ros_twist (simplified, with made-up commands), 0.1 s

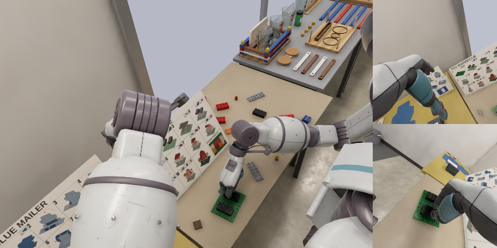R 411 72 47, 0 6 -100, -3 100 6, 0, tips 21 48 152, 24 75 155, 9 54 93. L 519 327 506, 1 0 -100, -100 0 -1, 119, tips 22 14 152, 30 -130 154, 6 -130 154. Base. Camera 109 518 1052, 50 -46 -74, -76 -64 -12

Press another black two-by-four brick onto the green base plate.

right_twist: {linear: {x: 0.000, y: -0.003, z: -0.022}, angular: {x: 0.00, y: 0.00, z: 0.00}}
right_gripper: {position: 0.000}
right_thumb: {thumb_x: 0.010, thumb_y: 0.051, thumb_z: -0.019}
right_index: {index_x: 0.002, index_y: -0.020, index_z: -0.016}
right_middle: {middle_x: 0.000, middle_y: 0.000, middle_z: 0.000}
left_twist: {linear: {x: 0.000, y: 0.000, z: 0.000}, angular: {x: 0.00, y: 0.00, z: 0.00}}
left_gripper: {position: 0.119}
left_thumb: {thumb_x: 0.000, thumb_y: 0.000, thumb_z: 0.000}
left_index: {index_x: 0.000, index_y: 0.000, index_z: 0.000}
left_middle: {middle_x: 0.000, middle_y: 0.000, middle_z: 0.000}
cmd_vel: {linear: {x: 0.000, y: 0.000}, angular: {z: 0.00}}
